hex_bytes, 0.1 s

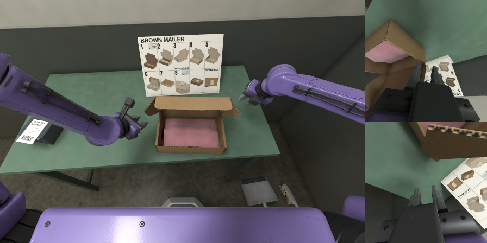R 270 530 434, -15 92 37, -87 -30 40, 30. L -169 537 329, 25 75 61, -77 -23 59, 30. Base. Head 0 58. Camera 1513, 0 85 52, 100 0 0

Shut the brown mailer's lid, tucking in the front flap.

8877C37C57DF7AE6C9AE4800800800800800800AF1800800800800800
